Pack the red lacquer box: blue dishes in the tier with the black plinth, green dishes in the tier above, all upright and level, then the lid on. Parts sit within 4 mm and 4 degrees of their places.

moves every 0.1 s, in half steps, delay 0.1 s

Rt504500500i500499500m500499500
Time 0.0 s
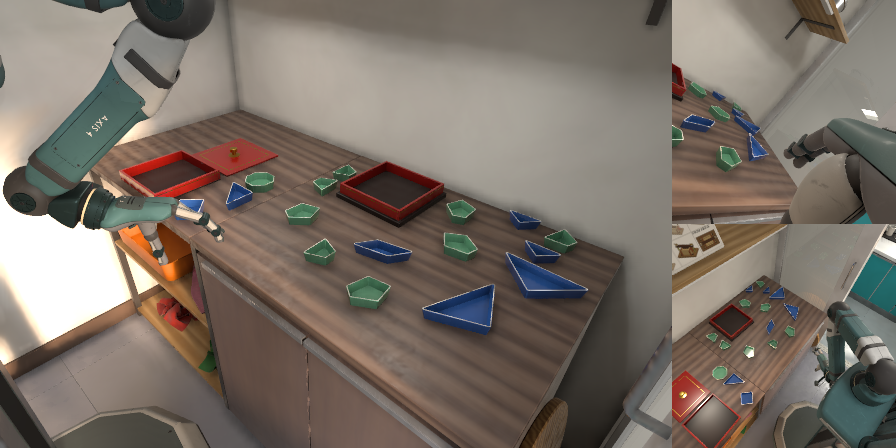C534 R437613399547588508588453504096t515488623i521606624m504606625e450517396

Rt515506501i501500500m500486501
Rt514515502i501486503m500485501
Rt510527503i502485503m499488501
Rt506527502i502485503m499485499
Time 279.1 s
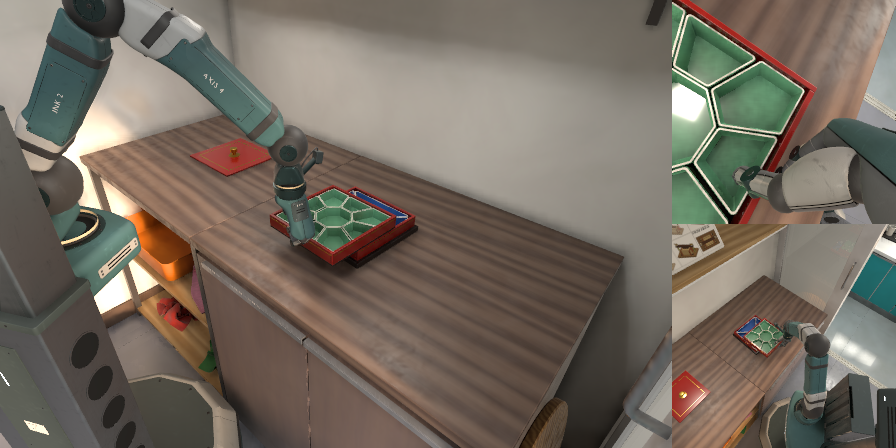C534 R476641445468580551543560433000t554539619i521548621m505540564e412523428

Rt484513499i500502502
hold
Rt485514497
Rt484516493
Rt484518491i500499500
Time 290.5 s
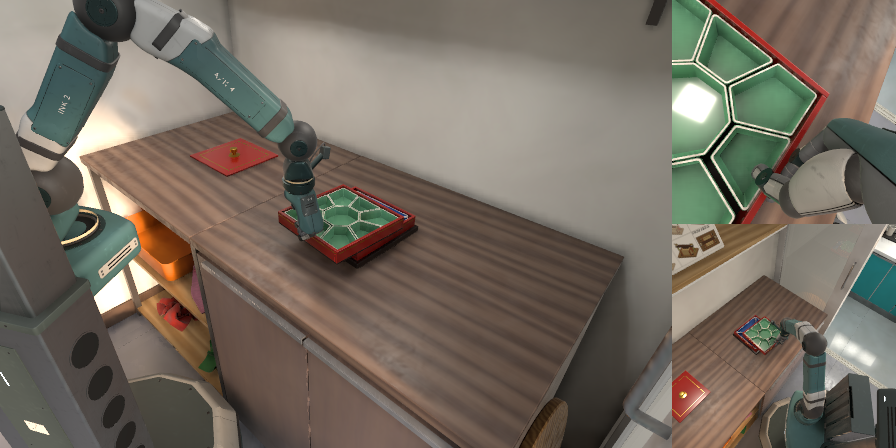C534 R480640449466580550545560434000t542552616i520546622m505540564e415525430

R515500491500492500500i500506501
R512500492500492500500i502505501
R512500492500492500500i502503500
R515502491500492500500i502501500
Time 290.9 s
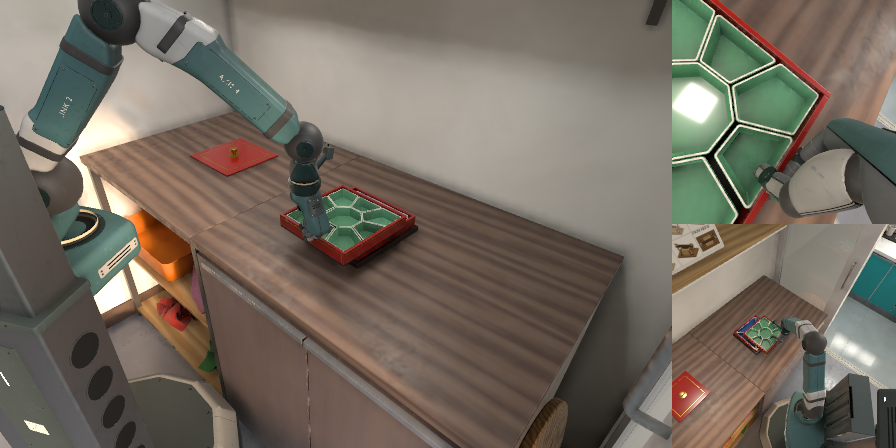C534 R482640448463580547549560437000t540554616i519549621m505540564e416526429

R515502491500492500500i502499500
R515500491500492500500i501498501
R515500491500492500500i501495500
R512500492500494500500i500495499
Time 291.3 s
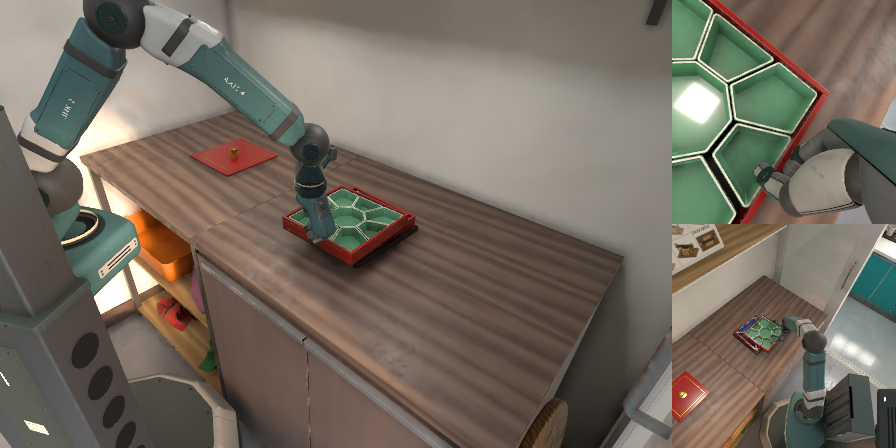C534 R485640446460580545553560440000t542553616i521548621m505540564e418527428

R507500495500496500500i499495499
Ri499496498
Ri499498498
Ri499503500
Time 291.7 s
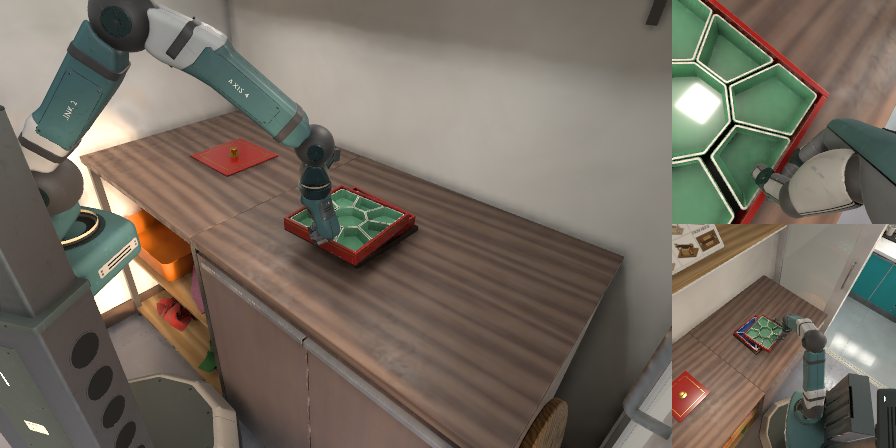C534 R487640445459580544555560442000t542552616i521546622m505540564e420528428

R502500501i500504500
R506500505500498500500i501504500
R512500507i502503500
R517502511500498500500i502501500
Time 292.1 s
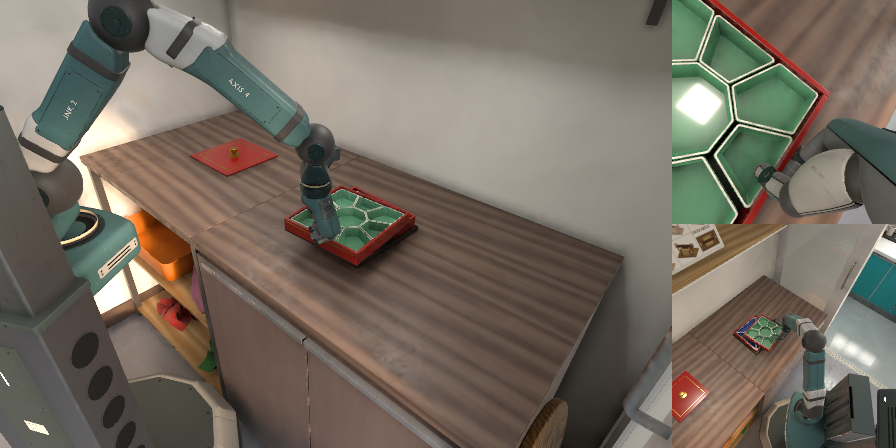C534 R487640445459580543556560443000t541555615i520549621m505540564e420528428

R517502514499496502500i501499501
R517502514i501496500
R515502513500496500500i500493499
R514502514
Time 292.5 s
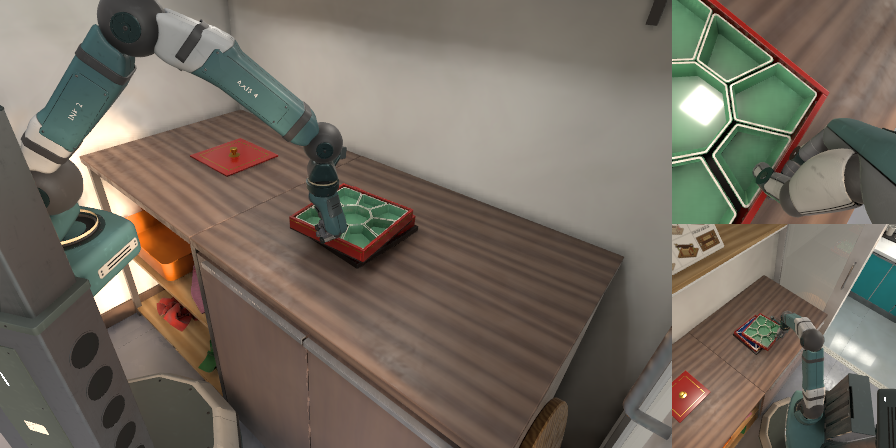C534 R490640447457580543556560443000t542554616i521548622m505540564e422530429

R514500514500498500500i499494498
R517500514500498500500i499495497
R517500514500496500500i500497498
R515500513i501500499
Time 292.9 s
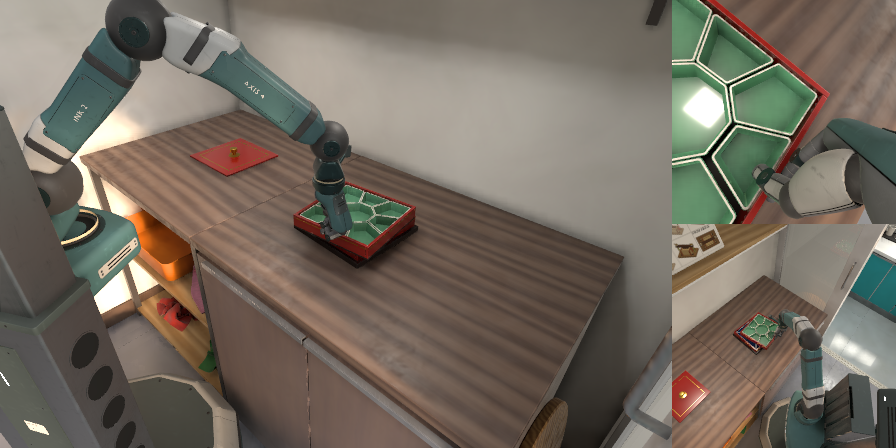C534 R494640450457580542558560445000t541553616i520546622m505540564e424532430

R514502511500498500500i502502499
hold
hold
hold
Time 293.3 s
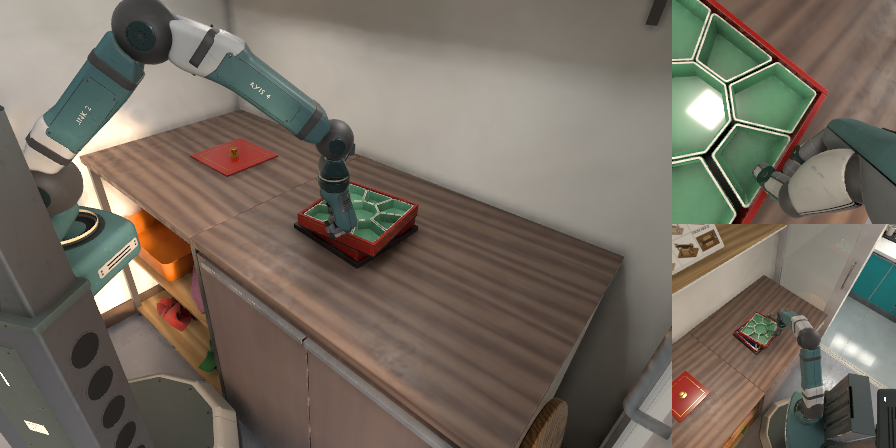C534 R496640451456580541558560445000t542554615i521548621m505540564e426533431

Ri500499501
R502500504i499497500
R505500509i499495499
R507502514i499496499
R509502518
R509502518i500497499
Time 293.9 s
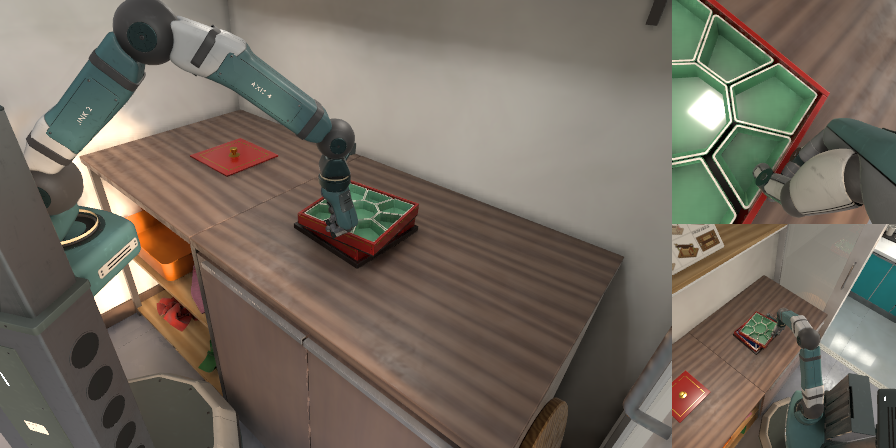C534 R496640452456580541558560445000t541553616i520547622m505540564e426534432

R507502516500502500500
R509502515i501497498
R510502516i501499499
R509502518i502501499
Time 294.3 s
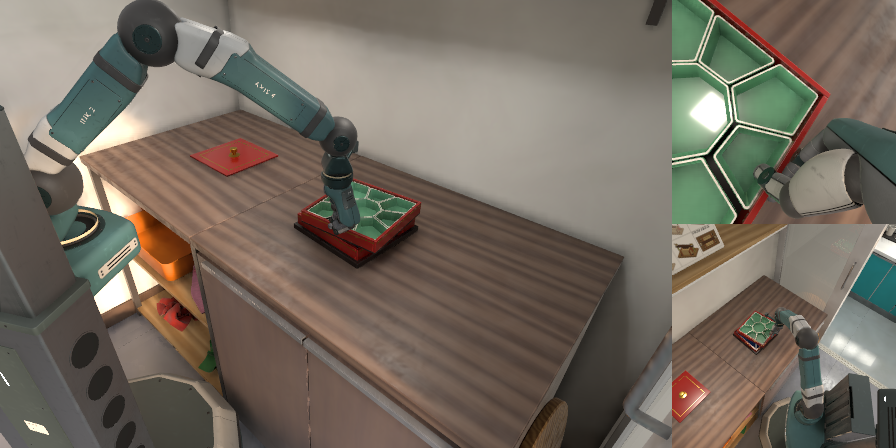C534 R498640455457580542558560445000t540553616i520547622m505540564e427535433

R509502518
R509502518500502500500
R509502518i501499499
R507502516i501498500
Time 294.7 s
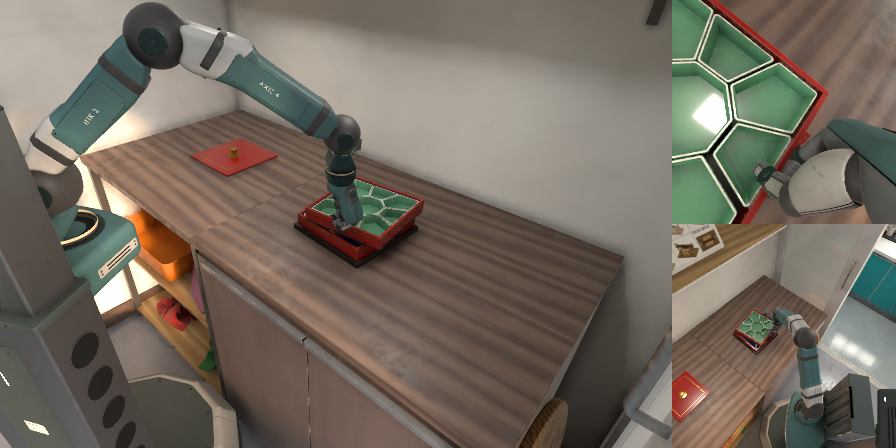C534 R500640458457580542558560445000t542554615i521548621m505540564e428536434

R507502516i500497500
R509502515i499495499
R505502512499500502500i499495499
hold
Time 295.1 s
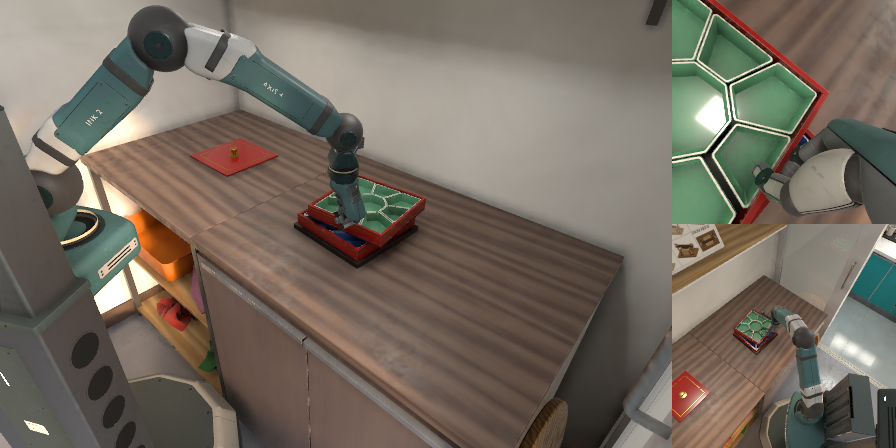C534 R501640461457580542557560444000t542553616i521547621m505540564e429537436

Ri500497499
R499502502500500500500
Ri500499498
Ri501501499
R499502504i501502500
